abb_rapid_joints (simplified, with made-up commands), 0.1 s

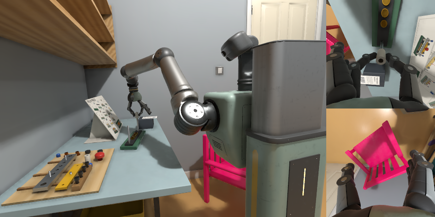R joints -18 141 18 97 -74 46 30, 485 -430 134, 0 0 -100, 0 100 0, 126, tips 0 -75 145, 23 74 147, 0 74 147, -23 74 147. L joints 142 0 139 75 65 61 97, 584 385 146, -2 -5 -100, 33 94 -5, 17, tips 0 20 145, 23 -87 141, 0 -15 147, -23 -86 140. Torso joints 445. Base. Camera -491 492 338, 95 -26 -15, -27 -96 -6
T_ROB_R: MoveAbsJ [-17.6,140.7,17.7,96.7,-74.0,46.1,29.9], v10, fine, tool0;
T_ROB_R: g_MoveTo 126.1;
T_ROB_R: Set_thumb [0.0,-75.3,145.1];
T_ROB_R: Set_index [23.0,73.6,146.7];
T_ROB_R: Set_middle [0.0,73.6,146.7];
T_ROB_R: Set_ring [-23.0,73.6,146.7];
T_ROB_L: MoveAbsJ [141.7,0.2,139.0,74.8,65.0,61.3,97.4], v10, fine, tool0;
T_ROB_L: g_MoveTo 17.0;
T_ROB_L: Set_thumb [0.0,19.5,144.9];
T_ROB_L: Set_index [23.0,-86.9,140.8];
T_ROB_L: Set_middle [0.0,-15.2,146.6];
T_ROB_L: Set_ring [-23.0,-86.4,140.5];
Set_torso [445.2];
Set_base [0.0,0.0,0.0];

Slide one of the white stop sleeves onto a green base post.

T_ROB_L: MoveAbsJ [141.2,-0.3,138.5,75.3,64.7,60.4,96.8], v20, fine, tool0;
T_ROB_L: g_MoveTo 2.1;
T_ROB_L: Set_thumb [0.0,16.0,143.7];
T_ROB_L: Set_index [23.0,-87.7,140.3];
T_ROB_L: Set_middle [0.0,-8.6,144.7];
T_ROB_L: Set_ring [-23.0,-86.5,140.4];
